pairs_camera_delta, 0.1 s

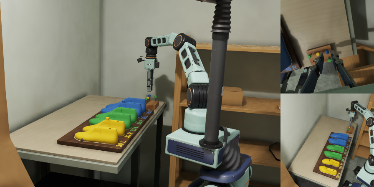R 59 -37 1921, -3 97 22, 26 -21 94, 27. Base. Camera 507, 3 -98 -22

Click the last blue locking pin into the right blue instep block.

position x=+0 y=+9 z=+2 rotation rx=+0.1 ry=+0.0 rz=-0.1 | base forward=+0 left=+0 turn_left=+0.0
